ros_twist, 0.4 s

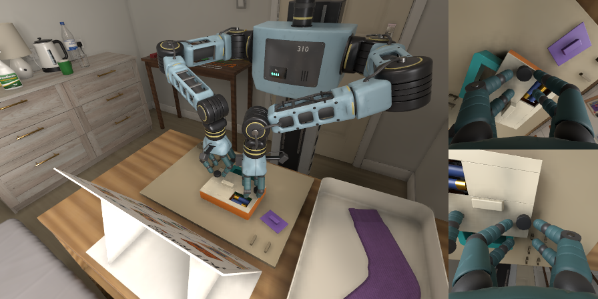R 446 -95 68, -6 0 -100, 13 -99 -1, 31, tips 19 -23 131, 19 24 131, -19 23 131, -19 -23 131. L 474 37 65, 1 -3 -100, 84 54 0, 31, tips 19 23 131, 19 -23 131, -19 -23 131, -19 24 131. Base. Camera 914 242 563, -67 -45 -59, -53 85 -4

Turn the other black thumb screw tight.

right_twist: {linear: {x: 0.000, y: -0.002, z: -0.001}, angular: {x: 0.01, y: -0.02, z: 0.09}}
right_gripper: {position: 0.030}
right_thumb: {thumb_x: 0.000, thumb_y: 0.000, thumb_z: 0.000}
right_index: {index_x: 0.000, index_y: 0.000, index_z: 0.000}
right_middle: {middle_x: 0.000, middle_y: 0.000, middle_z: 0.000}
right_ring: {ring_x: 0.000, ring_y: 0.000, ring_z: 0.000}
left_twist: {linear: {x: 0.000, y: 0.001, z: 0.001}, angular: {x: 0.00, y: 0.00, z: 0.00}}
left_gripper: {position: 0.031}
left_thumb: {thumb_x: 0.000, thumb_y: 0.000, thumb_z: 0.000}
left_index: {index_x: 0.000, index_y: 0.000, index_z: 0.000}
left_middle: {middle_x: 0.000, middle_y: 0.000, middle_z: 0.000}
left_ring: {ring_x: 0.000, ring_y: 0.000, ring_z: 0.000}
cmd_vel: {linear: {x: 0.000, y: 0.000}, angular: {z: 0.000}}
